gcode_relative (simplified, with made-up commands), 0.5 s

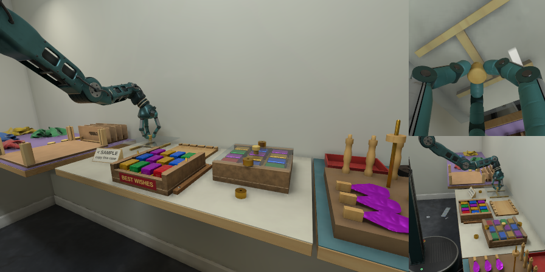R 642 29 67, 0 0 -100, -44 90 0, 20, tips 0 -18 152, 16 9 152, -16 9 152. Base. Camera -111 -645 261, 88 42 -21, 42 -91 -4

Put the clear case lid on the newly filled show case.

G91 G1 X-70.8 Y-73.0 Z49.0 A0.0 B0.0 C0.0 S5.0
M100 (thumb) 0.0 1.8 -1.1
M100 (index) -2.5 -1.3 -1.4
M100 (middle) 2.4 -1.2 -1.5
